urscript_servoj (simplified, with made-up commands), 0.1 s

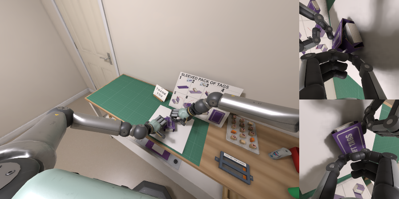R joints 86 38 -105 95 -44 7 68, 569 -68 63, 9 49 -86, 18 85 50, 0, tips 0 1 145, 23 11 108, 0 12 109, -23 11 108. L joints 58 44 -102 118 4 -46 73, 525 14 42, 66 -46 -60, -49 34 -80, 0, tips 0 0 145, 23 -11 108, 0 -12 109, -23 -11 108. Torso joints 797. Base. Camera 135 18 667, 70 15 -70, 21 -98 0
right: servoj([1.4967, 0.6657, -1.8407, 1.6548, -0.7747, 0.1236, 1.1953])
right: rq_move(255)
right: set_thumb([0.000, 0.001, 0.145])
right: set_index([0.023, 0.011, 0.108])
right: set_middle([0.000, 0.012, 0.109])
right: set_ring([-0.023, 0.011, 0.108])
left: servoj([1.0118, 0.7595, -1.7819, 2.0555, 0.0639, -0.8094, 1.2794])
left: rq_move(255)
left: set_thumb([0.000, 0.000, 0.145])
left: set_index([0.023, -0.011, 0.108])
left: set_middle([0.000, -0.012, 0.109])
left: set_ring([-0.023, -0.011, 0.108])
set_torso([0.797])
set_base([0.000, 0.000, 0.0000])

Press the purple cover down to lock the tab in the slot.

right: servoj([1.4938, 0.6672, -1.8421, 1.6507, -0.7727, 0.1250, 1.1902])
right: set_thumb([0.000, 0.000, 0.146])
right: set_middle([0.000, 0.011, 0.109])
right: set_ring([-0.023, 0.011, 0.109])
left: servoj([1.0104, 0.7533, -1.7804, 2.0507, 0.0631, -0.8106, 1.2803])
left: rq_move(254)
left: set_index([0.023, -0.012, 0.109])
